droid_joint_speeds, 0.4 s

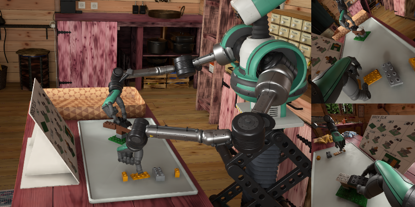R joints 63 32 -56 59 107 -70 -26, 567 -109 94, -43 41 -81, 68 74 1, 15, tips 16 25 124, 16 65 126, 7 45 62, -10 43 56, -22 42 51. L joints 48 51 -49 82 96 -66 -56, 510 229 37, -8 -3 -100, -32 95 -1, 27, tips 17 -18 106, 16 -76 108, 6 -43 74, -10 -40 66, -21 -39 60. Torso joints 247. Base. Camera 556 1507 711, -8 -95 -32, -100 7 4

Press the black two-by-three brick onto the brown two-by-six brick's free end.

[-0.02, -0.05, 0.00, -0.09, -0.01, 0.01, -0.07, 1.00, 0.000, 0.000, 0.000, 0.000, 0.000, 0.000, 0.000, 0.000, 0.000, 0.000, 0.000, 0.000, 0.000, 0.000, 0.000, 0.01, -0.01, 0.00, -0.02, 0.00, -0.01, -0.01, 0.72, 0.000, 0.000, 0.000, 0.000, 0.000, 0.000, 0.000, 0.000, 0.000, 0.000, 0.000, 0.000, 0.000, 0.000, 0.000, 0.000, 0.000, 0.000, 0.000]
